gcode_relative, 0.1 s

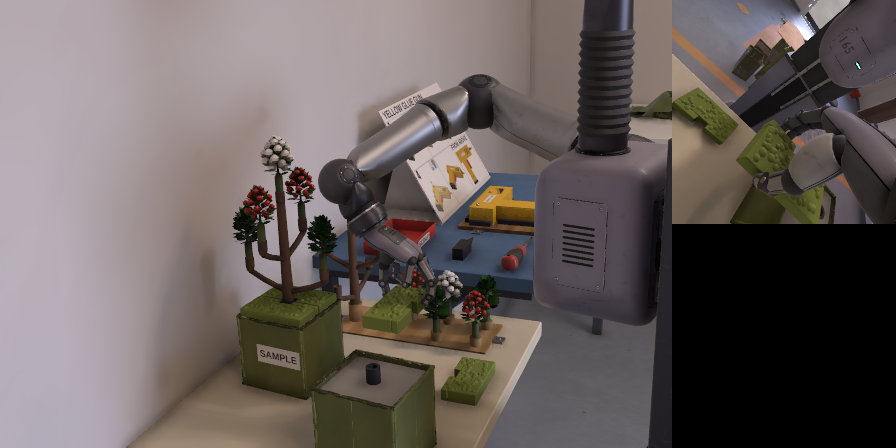R 338 36 193, 0 0 -100, -99 -15 0, 54, tips 13 7 105, 20 74 105, 5 74 105, -8 36 47. Base. Camera -330 1035 705, 59 -74 -31, -79 -61 -6

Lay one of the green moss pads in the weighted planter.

G91 G1 X-1.5 Y22.4 Z0.4 A0.0 B0.0 C0.0 S39.6
